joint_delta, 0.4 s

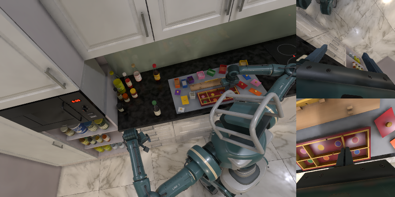R joints -27 100 32 128 101 -89 -109, 325 -340 68, -1 0 -100, -47 -88 0, 2. L joints 5 111 14 108 117 -101 23, 336 421 205, 0 0 -100, 0 100 0, 110. Torso joints 269. Base. Camera -18 378 1118, 55 -17 -82, -57 -80 -21

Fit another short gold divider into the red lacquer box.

R494498493506490509504498 B500500500
